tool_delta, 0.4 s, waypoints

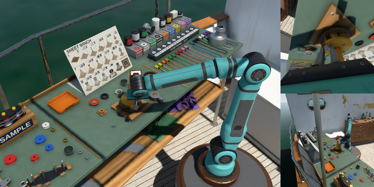R -22 1078 1238, -5 85 52, -99 0 -11, 17. Base. Camera 1168, 0 64 77, 100 0 0

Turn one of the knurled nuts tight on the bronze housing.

R499501501541499566483 B500500500
